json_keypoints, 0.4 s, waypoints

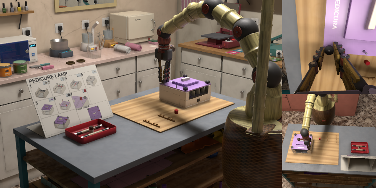R 744 -192 143, 1 0 -100, -100 0 -1, 25. Base. Camera -692 1731 844, 61 -73 -31, -77 -64 0
{"arm": {"points": [743.4, -192.1, 262.6, 766.7, -192.4, 142.8, 721.8, -192.5, 142.5]}, "base": [0.0, 0.0, 0.000]}

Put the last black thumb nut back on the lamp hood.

{"arm": {"points": [741.9, -191.7, 260.7, 754.5, -208.1, 140.9, 732.0, -176.1, 140.6]}}
